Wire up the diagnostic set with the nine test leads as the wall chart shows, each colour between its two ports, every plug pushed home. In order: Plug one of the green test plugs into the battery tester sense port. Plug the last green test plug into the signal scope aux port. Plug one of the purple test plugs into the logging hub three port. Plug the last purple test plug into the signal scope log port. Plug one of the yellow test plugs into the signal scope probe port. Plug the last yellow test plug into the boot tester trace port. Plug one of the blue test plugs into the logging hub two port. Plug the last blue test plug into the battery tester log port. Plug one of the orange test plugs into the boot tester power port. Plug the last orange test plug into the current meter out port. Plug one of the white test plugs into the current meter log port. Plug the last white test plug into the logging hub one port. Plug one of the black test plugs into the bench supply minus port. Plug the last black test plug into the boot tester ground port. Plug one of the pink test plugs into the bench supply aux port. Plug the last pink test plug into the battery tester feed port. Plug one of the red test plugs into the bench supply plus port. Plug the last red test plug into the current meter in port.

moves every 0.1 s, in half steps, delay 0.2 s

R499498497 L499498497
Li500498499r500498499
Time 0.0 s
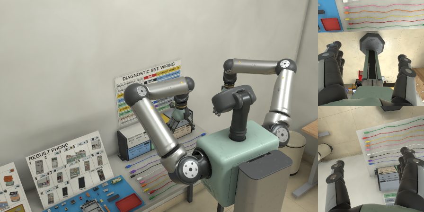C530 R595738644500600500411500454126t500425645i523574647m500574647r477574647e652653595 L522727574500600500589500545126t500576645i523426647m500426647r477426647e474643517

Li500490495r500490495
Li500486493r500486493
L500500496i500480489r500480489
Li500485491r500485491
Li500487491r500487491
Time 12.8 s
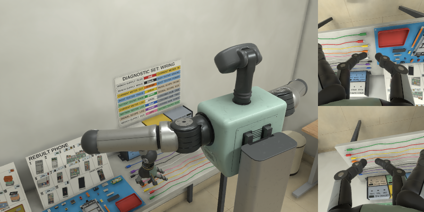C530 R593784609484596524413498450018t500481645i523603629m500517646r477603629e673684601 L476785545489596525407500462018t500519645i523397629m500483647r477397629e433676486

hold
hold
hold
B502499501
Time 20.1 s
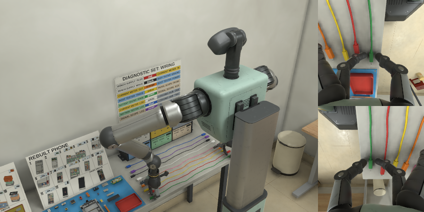C530 R605820638503600504438499578018t500481645i523603629m500517646r477603629e660703662 L484820556496600500549502413018t500519645i523397629m500483647r477397629e443695520

hold
L501502498
R501502498 L501504498
hold
hold
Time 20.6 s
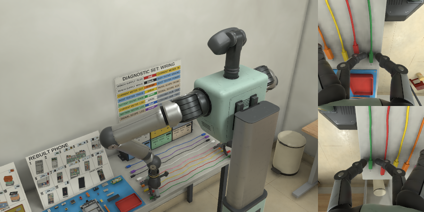C530 R605820638503600504438499578018t500481645i523603629m500517646r477603629e660703662 L484820556496600500549502413017t500518645i523397629m500483647r477397629e443695520

R500500500t500499500 Lt500501500
hold
Rt500501500m500499500 Lt500499500m500502500
Rt500504500m500496500 Lt500496501m500505500
R503500499
Rt500504500m500496500 L499502502m500505500
Rt500504500m500496500 Lt500495500m500505500
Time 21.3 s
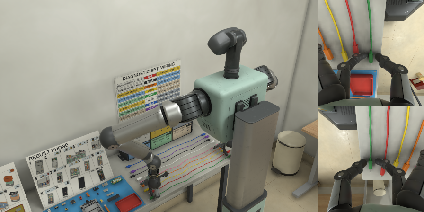C530 R605821638503600503438499578014t500483645i523603629m500515646r477603629e660703662 L485820556496600500549502413014t500517645i523397629m500486647r477397629e443695520

Rt500504500m500496500 Lt500494500m500505500
Rt500504500m500496500 Lm500505500
Rt500501500m500498500 Lt500497499i500501501m500504498r500501501
Rt500503498i500497503m500494497r500497503 Lt500495497i500505504m500509495r500505504
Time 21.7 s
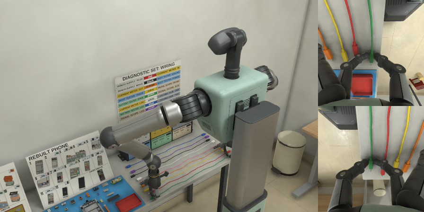C530 R606821638503600503438499578007t500486645i523603629m500512647r477603629e660703662 L485820556496600500548501413007t500514646i523397629m500490648r477397629e443695520

R500498500t500505497i500494505m500490495r500494505 L499502502t500494497i500506505m500511495r500506505
R498490499i500494505m500491496r500494505 L501496503t500492497i500506505r500506505
R498478499t500507498i500494505m500491497r500494505 L502486501i500506505r500506505
R496470502i500494505m500492497r500494505e499484509 L503478499i500506505r500506505
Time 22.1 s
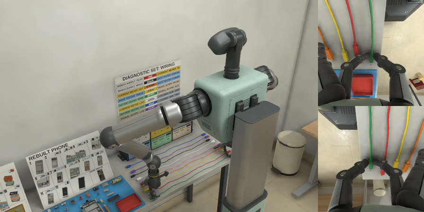C530 R606820638503600503438499578005t500487644i523598633m500510646r477598633e660703662 L484820556496600500549502413005t500514645i523402633m500491646r477402633e443695520

R493470507500502500500i500493505r500493505 L504476501i500507505r500507505
R486480524t500506498i500493505r500493505 L503478509500498500500i500507504r500507504
R480494540500502500500i500493504r500493504 L500482522i500507504r500507504
R479500549498504499500i500493504r500493504 L497490532500496500500i500507504r500507504
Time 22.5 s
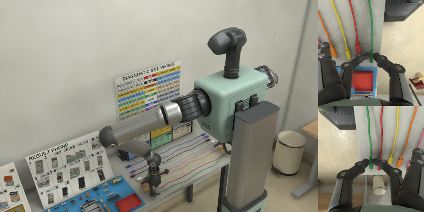C530 R604814641502600504439499579005t500487645i523591638m500510646r477591638e660700664 L485815557496600500549502413005t500514645i523410639m500491647r477410639e442693519

R479502549498504499500 L496500534i500507504r500507504
R483502539i500494503r500494503 L497502529499498502500i500507504r500507504
R487500530501502498500i500494503r500494503 L496500524499498502500
R495500514 L499500512500498500500
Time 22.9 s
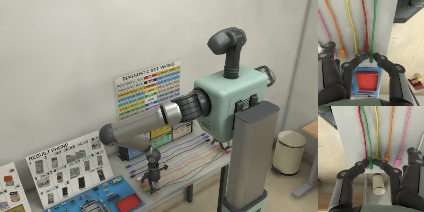C530 R599815650503600503440500580005t500487645i523585642m500510646r477585642e657700666 L484814564496600500551502414005t500513645i523417643m500491647r477417643e442694523

Ri500496502r500496502
R501498498502500501500
hold
hold
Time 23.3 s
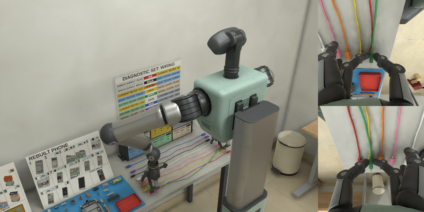C530 R598815653504600503441500581005t500487645i523579645m500510646r477579645e655700666 L484814566496600500552502415005t500513645i523421645m500491647r477421645e442695526

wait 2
R499500497
L501500498
R500500500
R500500500
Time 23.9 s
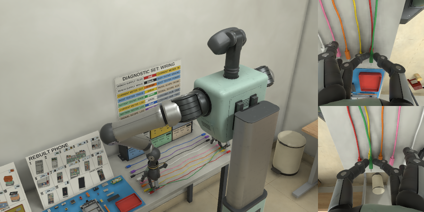C530 R598815653503600503441499581005t500487645i523578645m500510646r477578645e655700666 L484814566496600500552502415005t500513645i523421645m500491647r477421645e442695526

hold
hold
hold
R503506499498498499500 L498506499499500497500
R504512501497496498500t500505498i500501499m500493497r500501499 L497512498501500496500t500494498m500509496r500500499
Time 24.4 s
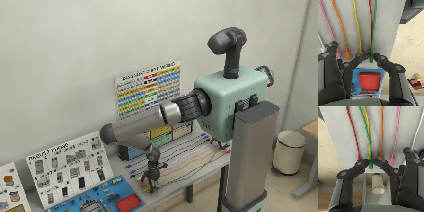C530 R598815653503600503441499581005t500487645i523578645m500510646r477578645e655700666 L484815566496600500552502415005t500513645i523421645m500491647r477421645e442695526

R503512499i500502499r500502499 L497512498i500498499r500498499
R501508498i500504498r500504498 L499510497500500500500t500495498i500497498m500508497r500497498
R502506497506500495500i500504498m500494498r500504498e477508506 L504506498494500508500i500496498r500496498
R501502496513500487500t500504499i500504498r500504498 L506502499490500518500i500497498r500497498e509520557
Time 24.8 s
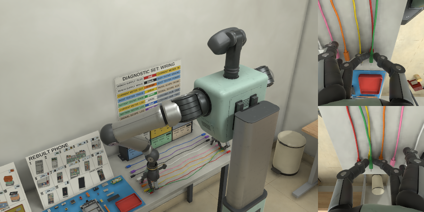C530 R598817653504600502440501580005t500487645i523579645m500511646r477579645e654701666 L483817566498600500552501415005t500514645i523421645m500491647r477421644e443695525

R497500498516500484500 L504504501487500523500i500497498r500497498
R498500499516500484500i500503499r500503499 L503504499488500521500
R500500500511500491500t500504498i500502499r500502499 L503502499493500514500i500498499r500498499
L501502498i500498499r500498499
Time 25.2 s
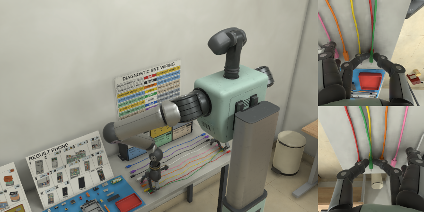C530 R598818653513599510440500580006t500487645i523583642m500511646r477583642e645705668 L483818566485599492552501414005t500514645i523417642m500491647r477417642e445700538

Ri500501499r500501499
hold
hold
R499502497
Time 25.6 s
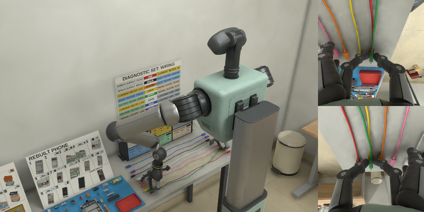C530 R598818653516598514440498580006t500487645i523585641m500511646r477585641e644706668 L483818566481598490552502414005t500514645i523415641m500491647r477415641e446702540

hold
hold
hold
Rt500509496i500502499m500485493r500502499 Lt500489496i500498499m500516493r500498499
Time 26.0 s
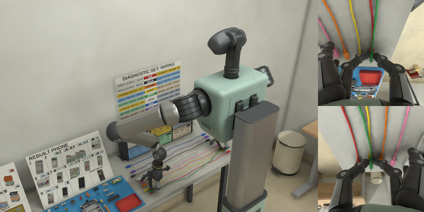C530 R598819653516598514440498580006t500487644i523586641m500511646r477586641e644706668 L483818566481598490552501414005t500514645i523415641m500491647r477415641e446702540

R501498498t500517492i500501500m500474486r500501500 L501500498t500482492m500527485
R499486497500490500500t500523488i500498501m500466479r500498501 L501490498502508501500t500475487i500502501m500535477r500502501
R497470498500478500500i500495503m500466479r500495503 L503478499502518501500i500505503m500535477r500505503
R485458507500472500500 L505468506500528500500i500506503r500506503
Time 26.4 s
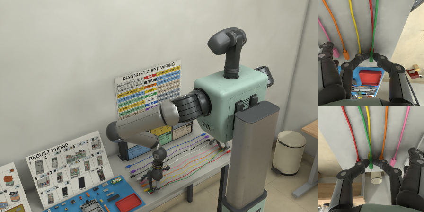C530 R598818653515598514437499578003t500488644i523587641m500509646r477587641e644706668 L484817566481598491549502413004t500513645i523413641m500491646r477413641e446701540

R473454518500468500500i500495503r500495503 L510466517498534499500i500506503r500506503
R455454534498464499500i500496502r500496502 L514474536500536500500e501486537
R438458548498464499500 L520484552500536500500
R429460554497466501500e456474521 L520490562498536499500
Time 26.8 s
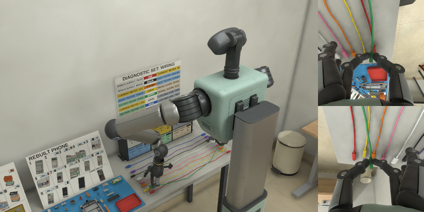C530 R592808657511598517420499560003t500488644i523581644m500509646r477581644e642701671 L485811571479598496527502404003t500512645i523420644m500491646r477420644e445698543

R428460555496468499500e454472522 L523492566499536502500
R431458555497470498500i500498501r500498500e454476517 L524492565499536502500
R431458552497474501500e454476514 L524490565500538500500i500502501r500502501
R441464544499480502500 L523490566500538500500
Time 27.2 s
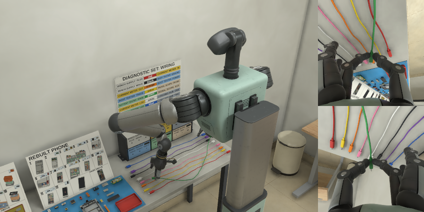C530 R578801668508598517409500541003t500488644i523580645m500509646r477579645e635696674 L489809583479598500503501400003t500512645i523421644m500491646r477421644e448698553

R456472533500486500500 L523492566500536500500
R476484517 L524492567500536500500
L524492567500536500500
L523492566500536500500e521488544
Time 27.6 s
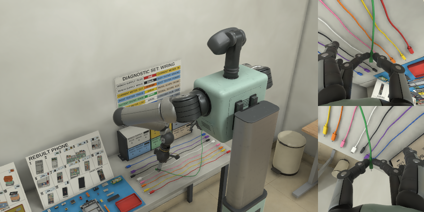C530 R565794677506598517404501528003t500488644i523578645m500509646r477578645e626692677 L495807600480598507471501404003t500512645i523422645m500491646r477422645e453697567

L523490569500538500500e519484542
L523490569501538498500e522482542
L521492568500536500500
L524492572500536500500
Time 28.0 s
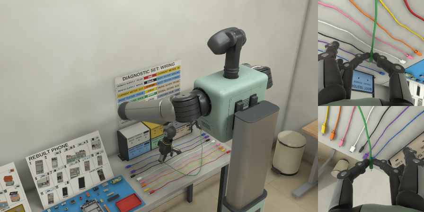C530 R565794677505598517404501528003t500488644i523578645m500509646r477578645e626692677 L500806614483598511448501414003t500512645i523422645m500491646r477422645e457695574

L526490576500536500500
L528488587500536500500
L529490592500534500500
L527494596501530498500e551492549
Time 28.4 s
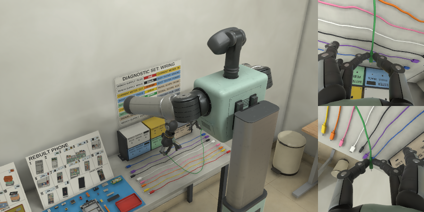C530 R565794677505598517404501528003t500488644i523578645m500509646r477578645e626692677 L506804633487598515424500434003t500512645i523422645m500491646r477422645e465691586

L519500588501524498500e550494544
L505510571500516500500e545502533
L493520549500508500500
L485524533
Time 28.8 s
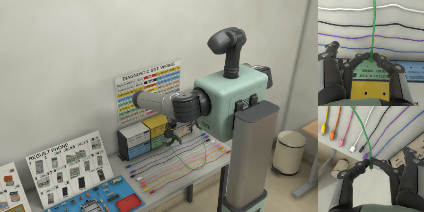C530 R566794678505598517404501528003t500488644i523578645m500509646r477578645e626692677 L510804651490598517414500449003t500512645i523422645m500491646r477422645e474690594

L481524524
L485522519
L489516512
L494506505502502501500
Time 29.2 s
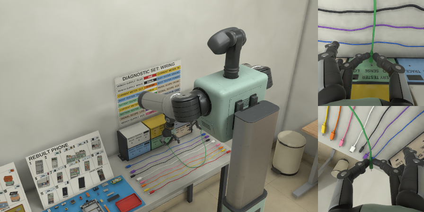C530 R565794677505598517404501528003t500488644i523578645m500509646r477578645e626692677 L507811660491598517413500451003t500512645i523422645m500491646r477422645e481694597

hold
hold
hold
hold
hold
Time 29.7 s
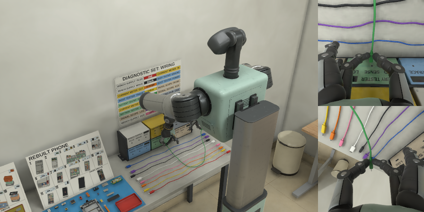C530 R566794678505598517404500528003t500488644i523578645m500509646r477578645e626692677 L506812661490598517413500451003t500512645i523422645m500491646r477422645e482695597

R498496496 L499498494
hold
hold
hold
L497498501500498500500t500473484m500540470
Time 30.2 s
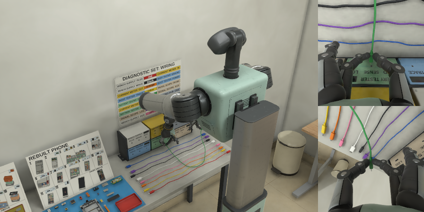C530 R565794677505598517404500528003t500488644i523578645m500509646r477578645e626692677 L506812660490598517413500451003t500512645i523422645m500491646r477422645e481695597

L495498504498498499500t500472483m500541469
L495498504499498497500
L492498504m500542469
L492498504
L495498504
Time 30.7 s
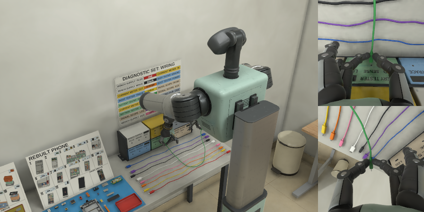C530 R565794677505598517404500528003t500488644i523578645m500509646r477578645e626692677 L505812662491598517413501450003t500512644i523422645m500491646r477422645e482695597

L496498502
L496498502
hold
hold
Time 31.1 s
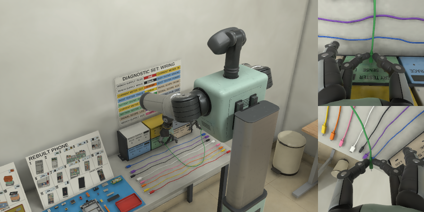C530 R565794677505598517404500528003t500488644i523578645m500509646r477578645e626692677 L504812663491598517413501450003t500512644i523422645m500491646r477422645e483695598

L495496504
L494494505
L492494509502500501500
L490496510
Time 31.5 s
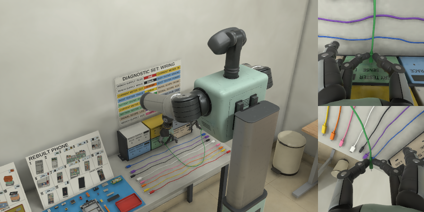C530 R565794677505598517404500528003t500488644i523578645m500509646r477578645e626692677 L504812663492598516413501450003t500512644i523422645m500491646r477422645e483695598

L488496514502500501500
L486496517
L485496519
L483494522503500502500
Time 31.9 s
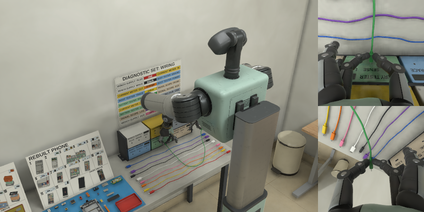C530 R566794677505598517404500528003t500488644i523578645m500509646r477578645e626692677 L504812663492598516413501451003t500511644i523422645m500491646r477422645e484695598

L488498514
L489494512
L489494512
hold
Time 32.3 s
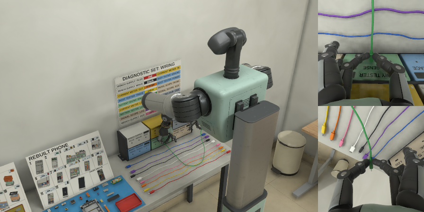C530 R565794677505598517404500528003t500488644i523578645m500509646r477578645e626692677 L503812665492598516413500451003t500511644i523422645m500491646r477422645e485695599

hold
hold
L488494514503504502500
L486496517503506502500
hold
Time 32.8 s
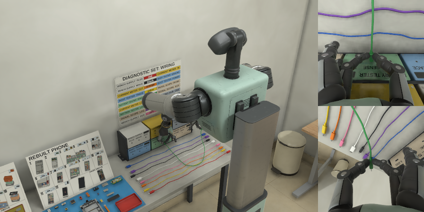C530 R565794677505598517404500528003t500488644i523578645m500509646r477578645e626692677 L503812665492598516413500451003t500511644i523422645m500491646r477422645e485696599

L491494513504502501500
hold
hold
L495494504t500473484m500541470
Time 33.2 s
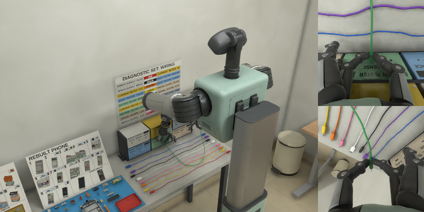C530 R565794677505598517404500528003t500488644i523578645m500509646r477578645e626692677 L502812666492598516411500454003t500511644i523422645m500491646r477422645e485696599

R500500500 L498494499502500501500t500480489m500532480
L499496497t500493497m500512495
Lt500501500m500501500
Lm500499500
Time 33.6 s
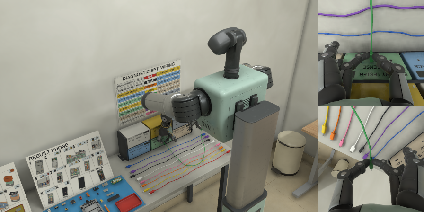C530 R565794677505598517404501528003t500488644i523578645m500509646r477578645e626692677 L502812666492598517411501454003t500511644i523422645m500491646r477422645e485695599

hold
L498496499t500500499m500500499
Lt500502499m500498499
Lt500506500i500492496m500494499r500492496
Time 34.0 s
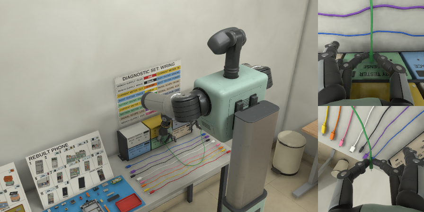C530 R565794677505598517404500528003t500488644i523578645m500509646r477578645e626692677 L502812666492598517411501454008t500513644i523422645m500488647r477422645e484695599

Lt500508500i500485492m500494499r500484491
Lt500505501i500481488m500496500r500483491
Lt500502501i500487491r500484490
Lt500499501i500489492r500489492
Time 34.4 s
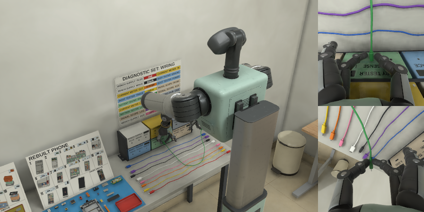C530 R565794678505598517404501528003t500488644i523578645m500509646r477578645e626692677 L502812666492598517411501454016t500518644i523416642m500484646r477416642e484695599

L501496496i500493494r500493494
L503488492t500499500i500495496
R499498497500498500500 L507478486
R495500497500492500500 L514466476r500497497e479474498
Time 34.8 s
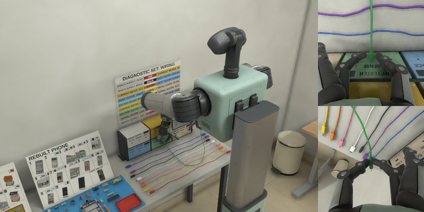C530 R565794677505598517404500528003t500488644i523578645m500509646r477578645e626692677 L502811666492598517411500454019t500519645i523399631m500482646r477400632e484695599

R488504497502484501500 L519456465i500496496
R482506495502474501500 L524452451500498500500
R479508495500466500500 L523452438t500503500m500498500
R476510496500464500500 L502462426498492499500i500497498
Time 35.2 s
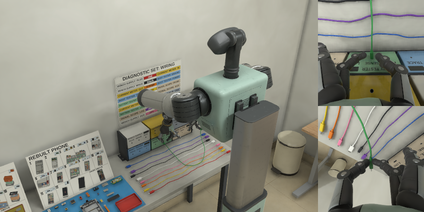C530 R564795677503598517402500519003t500488644i523578645m500509646r477578645e626692677 L506803660492598517411501454019t500519645i523400632m500482646r477399631e476688596

R478510497502466501500 L476476418498486499500e447484461
R476510496502466501500 L459488419500484500500i500497497e444484454
R476510496500464500500 L450494417500482500500i500499499
R476510496500464500500 L448498416498482499500
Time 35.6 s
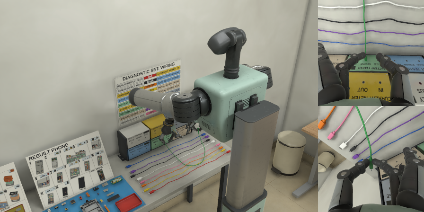C530 R559797677498598518400500493003t500488644i523578645m500509646r477578645e624693677 L504796644490598517415501448023t500521645i523398630m500480646r477399631e464684588

R477510499502466501500 L448496416498482499500
R476512500502466501500e480496501 L447496418498482499500
R476514500502466501500 L449496419498480499500
R472516505502466501500 L449496419498480499500e460488434
